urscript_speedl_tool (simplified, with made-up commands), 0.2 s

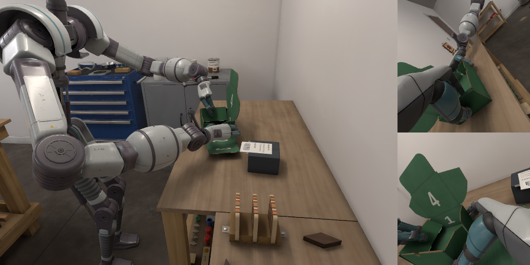R 64 516 1023, 0 47 88, 100 0 0, 119, tips 22 -22 147, 30 140 147, 6 138 150. L 37 498 1198, 31 93 -20, -7 23 97, 21, tips 22 -28 153, 23 -86 154, 9 -54 85. Base. Camera 559, -3 45 89, 100 6 0

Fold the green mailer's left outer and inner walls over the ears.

right: speedl(in_tool([-0.003, 0.000, 0.001, 0.00, 0.00, 0.00]), a=5)
right: rq_move(0)
right: set_thumb([0.000, 0.000, 0.000])
right: set_index([0.000, 0.000, 0.000])
right: set_middle([0.000, 0.000, 0.000])
left: speedl(in_tool([0.003, 0.003, 0.003, -0.25, 0.02, 0.07]), a=5)
left: rq_move(211)
left: set_thumb([0.000, 0.000, 0.000])
left: set_index([0.000, 0.000, 0.000])
left: set_middle([0.000, 0.000, 0.000])
set_base([0.000, 0.000, 0.00])
